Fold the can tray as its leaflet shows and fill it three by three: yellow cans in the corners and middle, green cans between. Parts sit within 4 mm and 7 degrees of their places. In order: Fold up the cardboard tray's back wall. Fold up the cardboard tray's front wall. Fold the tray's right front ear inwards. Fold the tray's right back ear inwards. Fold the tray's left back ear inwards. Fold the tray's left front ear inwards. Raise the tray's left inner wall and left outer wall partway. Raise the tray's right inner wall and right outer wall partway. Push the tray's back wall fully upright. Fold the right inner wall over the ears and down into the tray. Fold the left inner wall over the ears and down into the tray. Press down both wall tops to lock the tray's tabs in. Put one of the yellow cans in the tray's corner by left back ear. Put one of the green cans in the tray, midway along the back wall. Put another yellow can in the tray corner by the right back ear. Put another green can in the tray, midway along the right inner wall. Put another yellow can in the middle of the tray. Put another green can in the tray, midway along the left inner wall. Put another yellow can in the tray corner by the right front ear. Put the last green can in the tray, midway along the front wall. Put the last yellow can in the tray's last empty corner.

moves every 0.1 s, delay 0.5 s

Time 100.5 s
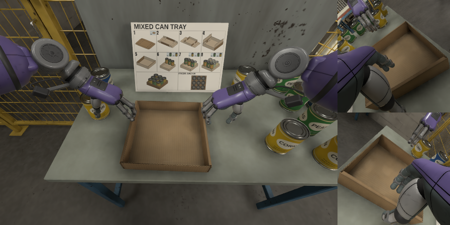C550 R537590322500600500400500507047t515516624i521578625m504578625r488578621e610539268 L450591328500600500400500502096t515510624i524395625m506395626r490460566e384526273 E501550

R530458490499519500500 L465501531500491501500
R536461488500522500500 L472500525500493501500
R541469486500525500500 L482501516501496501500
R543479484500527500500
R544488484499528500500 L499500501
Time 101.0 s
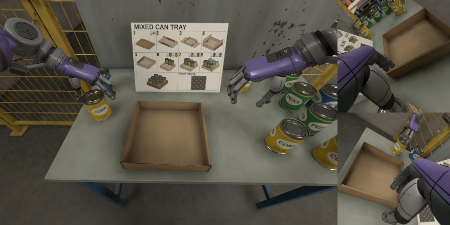C550 R550564318500600500406500534047t515516624i521578625m504578625r488578621e618529255 L428589347500600500401500485096t515510624i524396625m506395626r490460566e387526277 E501550

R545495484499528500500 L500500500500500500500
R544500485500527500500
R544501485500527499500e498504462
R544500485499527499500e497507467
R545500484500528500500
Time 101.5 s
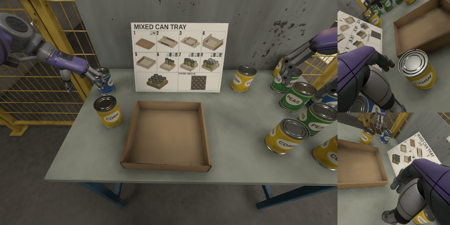C550 R572549310500600500433500574047t515516624i521578625m504578625r488578621e623526232 L420589354500600500402500478096t515510624i524396625m506395626r490460566e390528281 E501550

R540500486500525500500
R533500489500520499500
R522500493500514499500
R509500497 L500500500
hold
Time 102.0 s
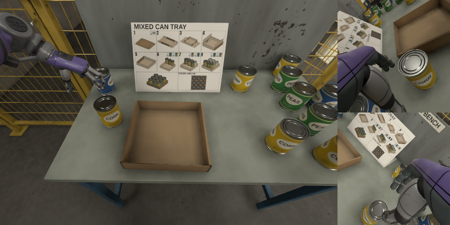C550 R597549301499600500479500598047t515516624i521578625m504578625r488578621e621528211 L420589354500600500402500478096t515510624i524396625m506395626r490460566e390528281 E501550

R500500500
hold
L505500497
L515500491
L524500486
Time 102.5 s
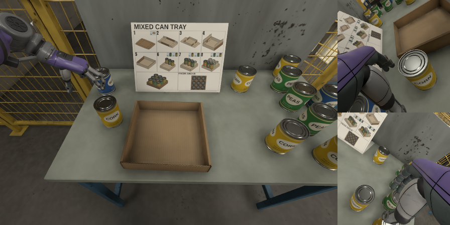C550 R607549298500600500500500600047t515516624i521578625m504578625r488578621e620528205 L420589354500600500402500478096t515510624i524396625m506395626r490460566e390528281 E501550

L530500482
L529500483
L524500486
L515500491
L506500496
hold
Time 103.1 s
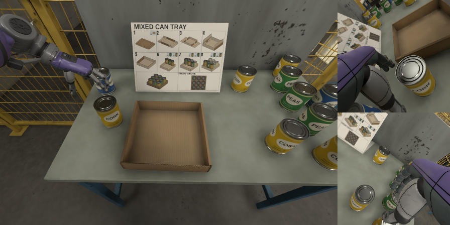C550 R607549298500600500500500600047t515516624i521578625m504578625r488578621e620528205 L428589350500600500403500478096t515510624i524396625m506395626r490460566e387526277 E501550

hold
hold
L500513500
L500525500
L500527500
